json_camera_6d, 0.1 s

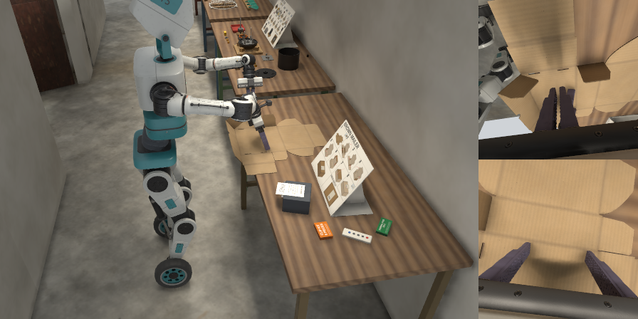R 129 -95 2144, 31 73 61, 17 59 -79, 112. L 67 -261 2226, 8 99 12, 99 -10 12, 7. Base. Camera 2039, -1 -80 -60
{"right": {"position": [0.129, -0.095, 2.144], "rotation": [0.934, -0.351, -0.059, 0.170, 0.585, -0.793], "gripper": 0.112}, "left": {"position": [0.067, -0.261, 2.226], "rotation": [-0.125, -0.106, 0.987, 0.989, -0.096, 0.115], "gripper": 0.007}, "base": [0.000, 0.000, 0.000]}

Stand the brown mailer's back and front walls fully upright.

{"right": {"position": [0.125, -0.085, 2.149], "rotation": [0.939, -0.342, -0.045, 0.175, 0.585, -0.792], "gripper": 0.112}, "left": {"position": [0.090, -0.264, 2.225], "rotation": [-0.133, -0.232, 0.964, 0.989, -0.098, 0.113], "gripper": 0.047}, "base": [0.000, 0.000, 0.000]}
